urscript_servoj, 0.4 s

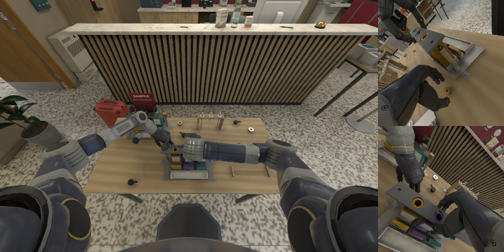R joints 20 53 -95 108 18 -94 84, 410 2 151, -3 0 -100, 100 1 -3, 38, tips 16 18 124, 24 71 125, 6 71 125, -10 43 56, -22 42 51. L joints 39 61 -97 58 107 -68 -95, 482 149 42, 0 0 -100, 26 97 0, 44, tips 15 -17 124, 24 -76 125, 6 -76 125, -10 -40 66, -21 -39 59. Torso joints 651. Base. Head 0 52. Camera 109 1 725, 61 0 -79, 0 -100 0
servoj([0.3502, 0.9318, -1.6550, 1.8831, 0.3133, -1.6323, 1.4588]) # right
rq_move(154) # right
set_thumb([0.016, 0.018, 0.124]) # right
set_index([0.024, 0.071, 0.125]) # right
set_middle([0.006, 0.071, 0.125]) # right
set_ring([-0.010, 0.043, 0.056]) # right
set_little([-0.022, 0.042, 0.051]) # right
servoj([0.6781, 1.0610, -1.6881, 1.0127, 1.8681, -1.1833, -1.6524]) # left
rq_move(139) # left
set_thumb([0.015, -0.017, 0.124]) # left
set_index([0.024, -0.076, 0.125]) # left
set_middle([0.006, -0.076, 0.125]) # left
set_ring([-0.010, -0.040, 0.066]) # left
set_little([-0.021, -0.039, 0.059]) # left
set_torso([0.651])
set_base([0.000, 0.000, 0.0000])
set_head([0.0012, 0.9071])

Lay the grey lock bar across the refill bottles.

servoj([0.3609, 0.9128, -1.6885, 1.8860, 0.2682, -1.6201, 1.4847]) # right
rq_move(194) # right
set_thumb([0.019, 0.051, 0.114]) # right
set_index([0.022, 0.055, 0.121]) # right
set_middle([0.005, 0.054, 0.119]) # right
set_little([-0.021, 0.041, 0.051]) # right
rq_move(138) # left
set_little([-0.021, -0.039, 0.060]) # left
set_base([0.000, 0.000, 0.0004])
